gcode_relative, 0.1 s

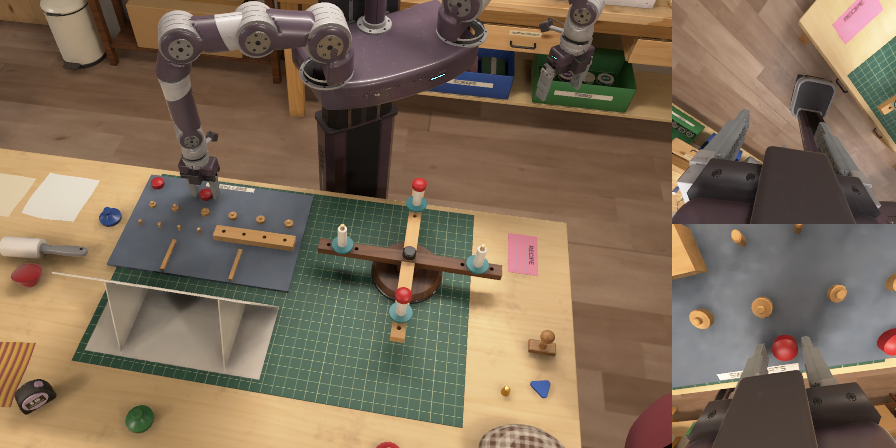R -20 -528 29, 0 1 -100, -57 -82 -1, 49. L 284 343 314, 0 0 -100, 0 -100 0, 94. Base. Camera 1168 -665 1311, -57 25 -78, 42 91 -1

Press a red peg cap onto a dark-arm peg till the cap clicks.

T1 G91 G1 X0.0 Y0.0 Z0.0 A-0.2 B0.0 C0.0 S9.1
